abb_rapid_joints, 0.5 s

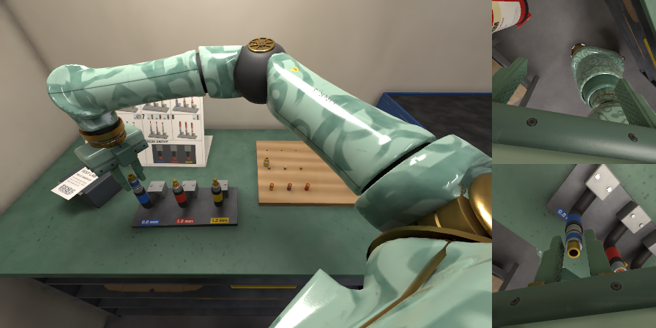R joints 109 13 -101 73 132 -100 74, 563 -52 160, 0 0 -100, 28 -96 0, 27. L joints 144 65 -109 123 158 -121 98, 383 290 298, 0 0 -100, 0 -100 0, 110. Torso joints 275. Base. Head -40 44. Camera 156 -53 514, 55 -46 -69, -64 -77 0
T_ROB_R: MoveAbsJ [109.1,12.9,-101.5,73.5,132.3,-100.4,73.9], vmax, fine, tool0;
T_ROB_R: g_MoveTo 27.3;
T_ROB_L: MoveAbsJ [143.8,64.8,-109.3,122.6,157.6,-121.0,98.0], vmax, fine, tool0;
T_ROB_L: g_MoveTo 110.0;
Set_torso [274.6];
Set_base [0.0,0.0,0.0];
Set_head [-40.0,43.9];

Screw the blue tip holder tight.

T_ROB_R: MoveAbsJ [102.5,13.6,-90.6,73.7,127.8,-110.2,18.7], vmax, fine, tool0;
T_ROB_L: MoveAbsJ [143.9,64.8,-109.3,122.6,157.8,-121.1,98.1], vmax, fine, tool0;
Set_base [0.0,0.1,0.0];
